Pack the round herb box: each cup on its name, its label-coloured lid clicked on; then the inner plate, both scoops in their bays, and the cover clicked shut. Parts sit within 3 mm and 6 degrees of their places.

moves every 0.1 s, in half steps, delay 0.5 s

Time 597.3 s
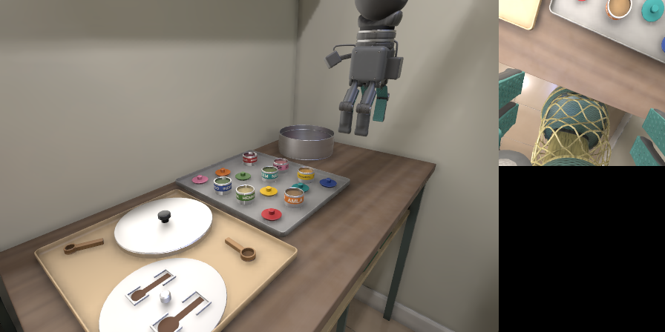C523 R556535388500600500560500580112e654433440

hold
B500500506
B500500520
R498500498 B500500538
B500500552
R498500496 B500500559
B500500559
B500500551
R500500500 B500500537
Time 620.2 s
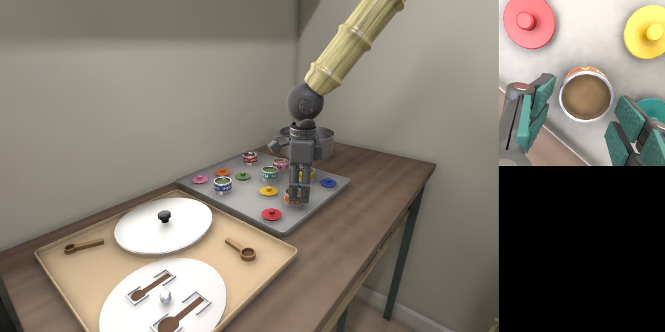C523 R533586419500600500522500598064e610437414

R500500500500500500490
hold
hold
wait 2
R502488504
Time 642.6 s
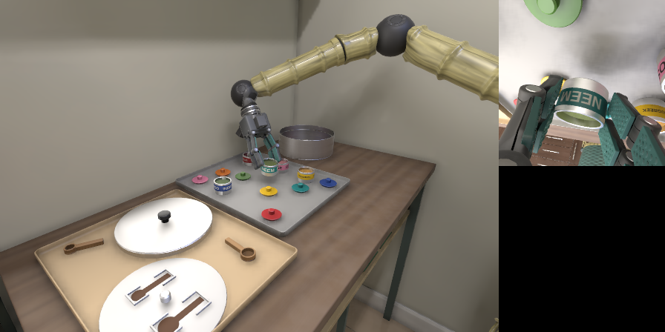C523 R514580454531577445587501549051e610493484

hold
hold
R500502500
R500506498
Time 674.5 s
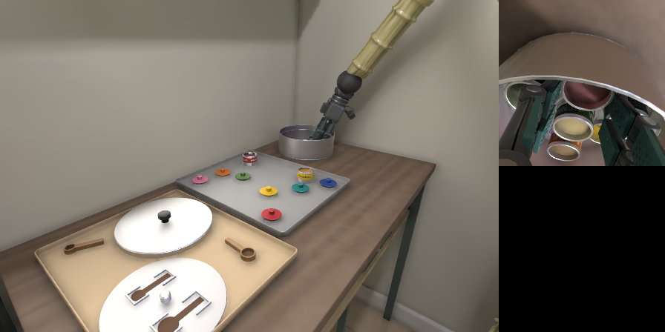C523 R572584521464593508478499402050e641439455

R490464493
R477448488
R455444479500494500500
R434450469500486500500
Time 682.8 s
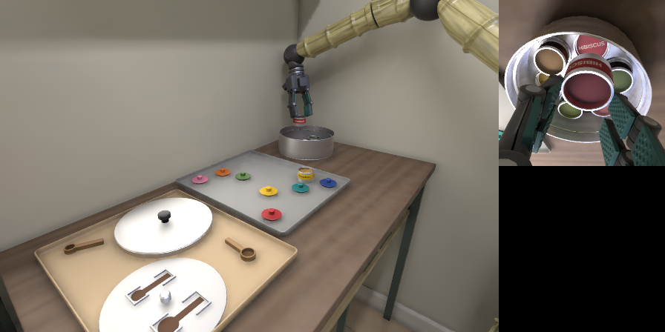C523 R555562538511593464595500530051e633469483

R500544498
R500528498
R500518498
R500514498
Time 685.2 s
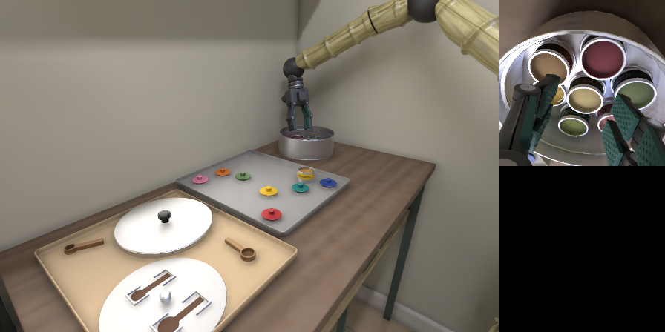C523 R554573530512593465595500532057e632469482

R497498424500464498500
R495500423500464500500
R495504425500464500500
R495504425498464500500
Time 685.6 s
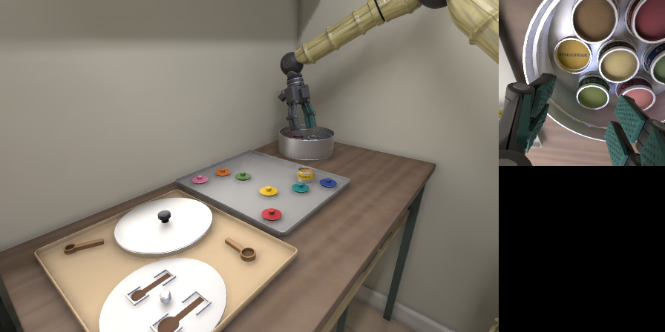C523 R553569514519593469585500552064e633461476

R497504426498464500500
R497504426500464500500
R495504427500464500500e488486475
R493506427500464500500e487490479
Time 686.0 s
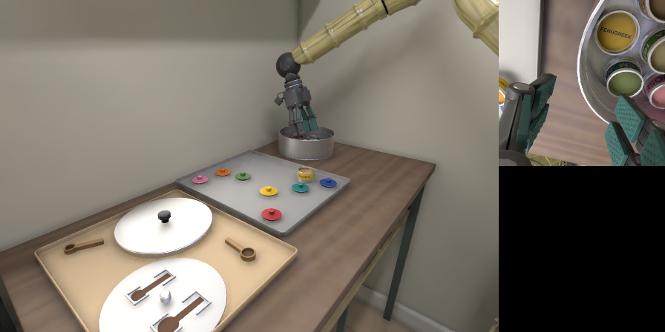C523 R552569497527593475568500573064e632456470

R495510427500464500500
R495514427500466500500
R495516427498466500500
R494520437498468500500
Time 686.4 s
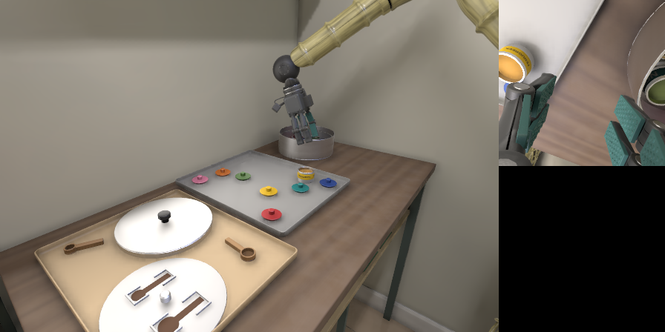C523 R551570481533593484545500589064e629451463

R495526452500472500500
R498524470500480500500
R499518486500488502500e492508503
R500510494
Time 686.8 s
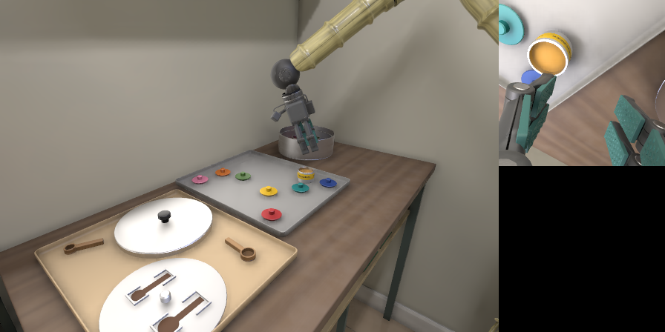C523 R549572466536593493519499598064e625449458

R500504498498498500500
hold
hold
R502506502
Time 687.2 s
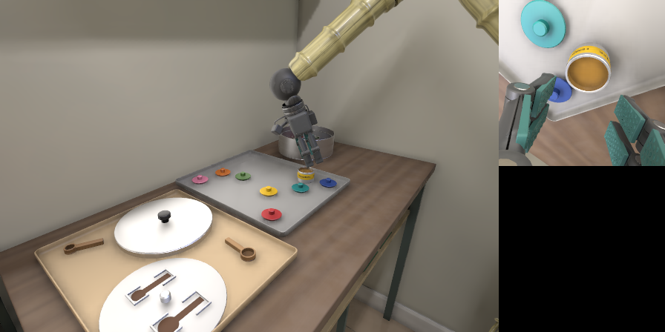C523 R548577455537593501498500600064e620449453

R502512502
R502520502
R500522502
R500518500
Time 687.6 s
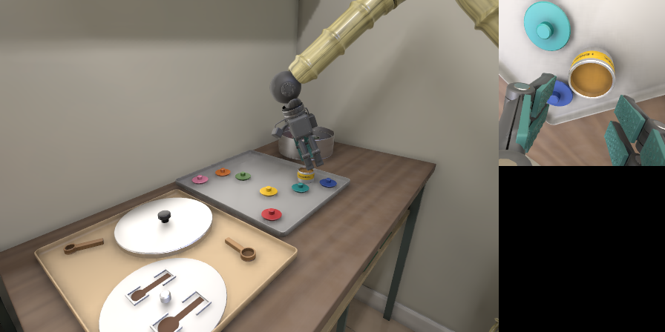C523 R548579454537593501495500600064e619450454

R500512500
R500506498
hold
R500500500500500500460
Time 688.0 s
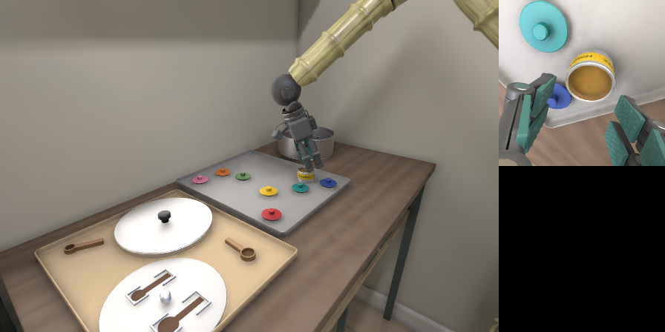C523 R548581455537593501495500600064e618451455

R500500500500500500460
R500500500500500500460
R500500498502500500490
R500500498502500500490
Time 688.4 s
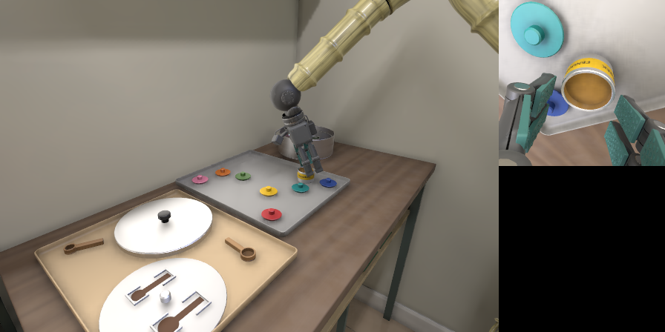C523 R548584455537593501495500600064e617452455

R500500500500500500490
R500500500
hold
hold
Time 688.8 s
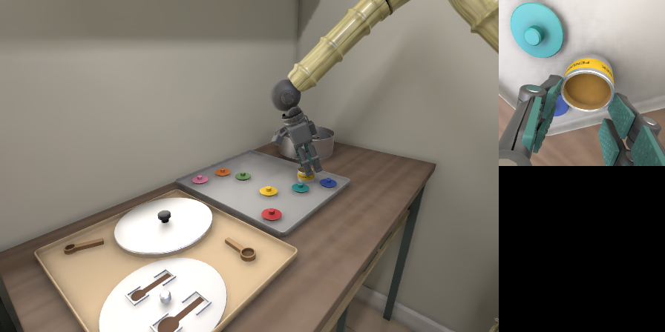C523 R548584455537593501495501600050e617452455

hold
hold
R500490502
R500476506
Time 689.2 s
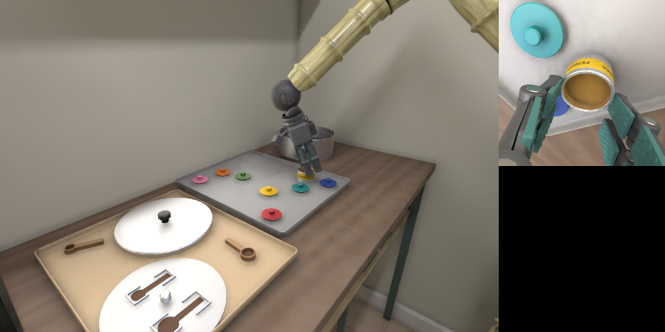C523 R548584455537593502495500600050e617452455

R501460520
R501448538500498500500e533488514
R502446560500486500500e537494523
R501452576500474500500e534498524
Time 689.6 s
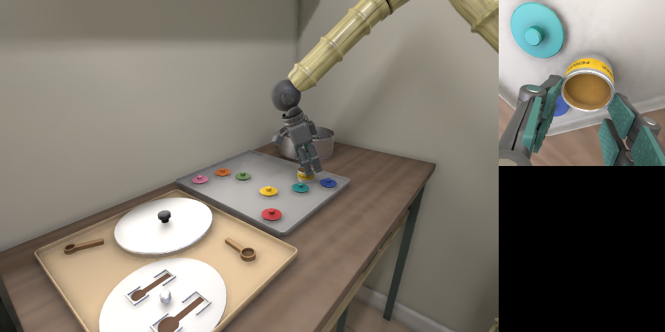C523 R548584455537593502495500600050e617452455

R500460582500468500500e532500526
R500464584502464500500e528504526
R502468586502462500500e528506528
R500472588502464500500e528508528
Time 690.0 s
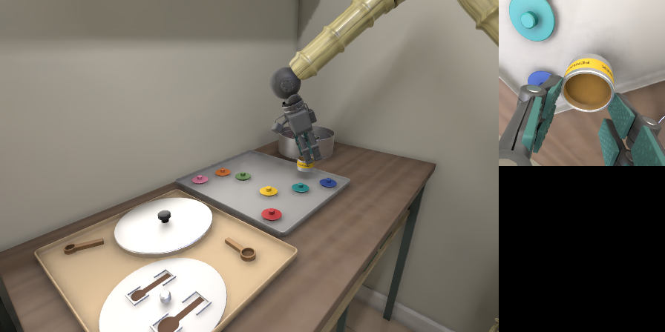C523 R548575461537593502493500600050e622450456

R500472590502464500500e526510528
R500474590502464500500e528512528
R500478586502464500500e526512530
R500484584502464500500
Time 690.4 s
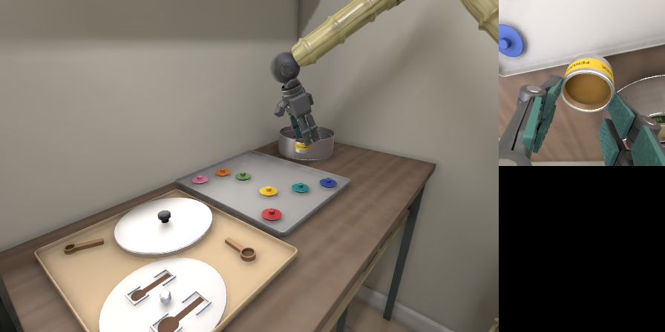C523 R548567479535593511469501595050e629450462

R499498572502470500500
R498508558502476500500
R498514534502482500500
R499516514500488500500
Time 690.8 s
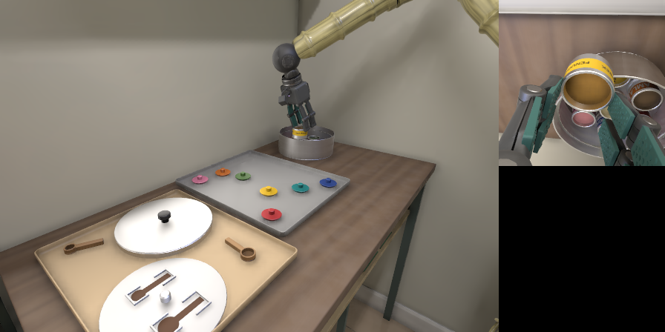C523 R549561499531593520445500584050e636452469

R500510502
hold
R500500500
hold
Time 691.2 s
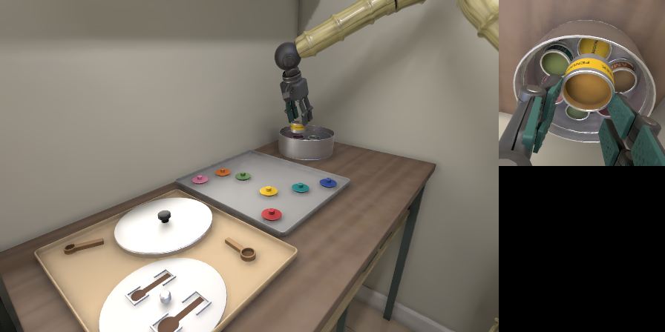C523 R549561513526593526429500570050e639455474

R500500498
R500510498
R502522498e499510508
R502544498e493518512
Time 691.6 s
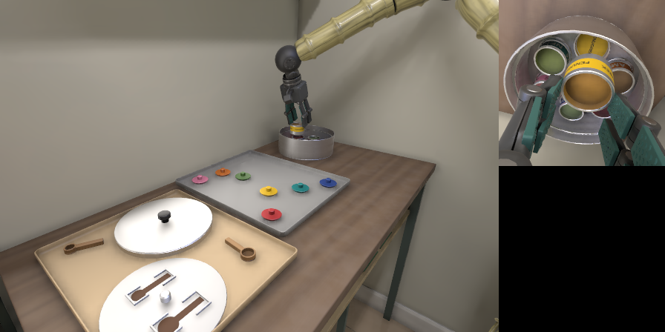C523 R549563514526593527427501568050e639457475

R502560498e485522511
R500566498e481522511
R500558498e483520511
R500542498
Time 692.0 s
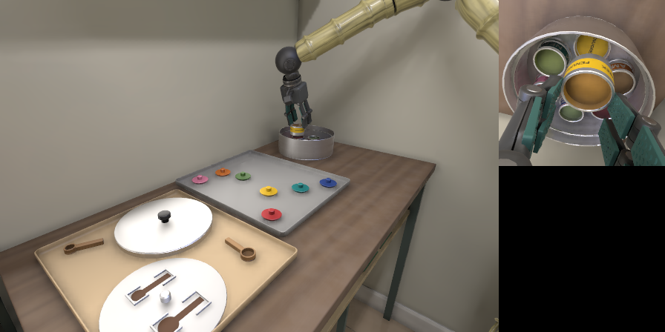C523 R549565514526593527427501568050e639457476

R500528498500500502500
R500518498
R500512498
R500506500
